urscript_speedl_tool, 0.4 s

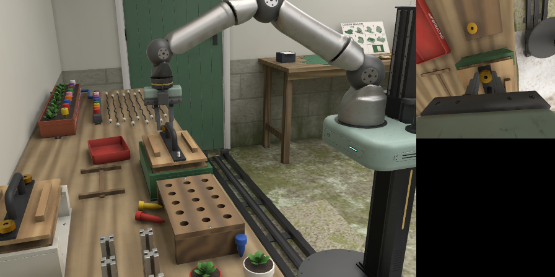R -143 362 1167, 0 100 0, 99 0 13, 27. Camera 486, -1 33 94, 100 3 0

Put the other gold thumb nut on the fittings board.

speedl(in_tool([0.000, 0.001, -0.003, 0.03, 0.01, -1.73]), a=5)
rq_move(203)
